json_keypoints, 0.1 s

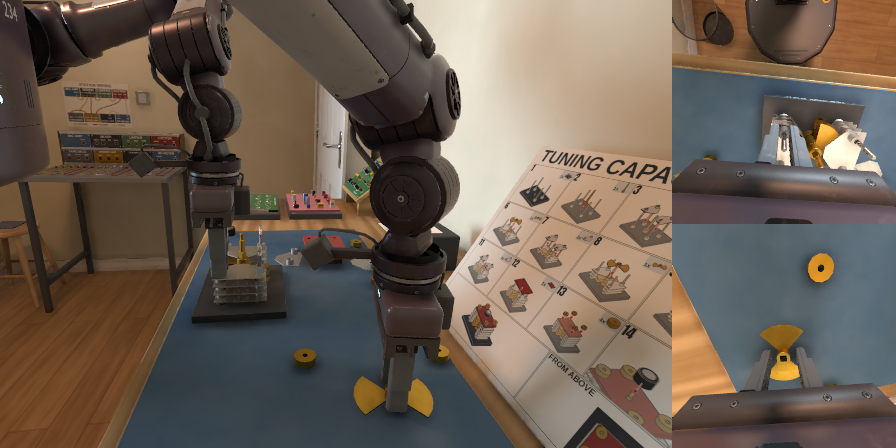R 543 -271 876, -1 0 -100, 30 96 0, 32. L 369 -48 934, 0 1 -100, 10 100 0, 13. Base. Camera 380 -562 1148, 29 91 -29, 96 -29 4
{"right": {"points": [543.5, -271.8, 996.3, 535.0, -296.0, 876.2, 550.4, -246.4, 876.4]}, "left": {"points": [369.2, -49.1, 1054.4, 370.4, -32.0, 934.5, 367.2, -64.9, 934.3]}, "base": [0.0, 0.0, 0.000]}

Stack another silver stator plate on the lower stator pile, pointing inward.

{"right": {"points": [543.6, -272.1, 996.3, 538.0, -287.2, 876.3, 547.8, -255.7, 876.4]}, "left": {"points": [368.7, -49.2, 1053.7, 370.7, -26.0, 933.8, 366.2, -70.9, 933.6]}, "base": [0.1, -0.1, 0.000]}
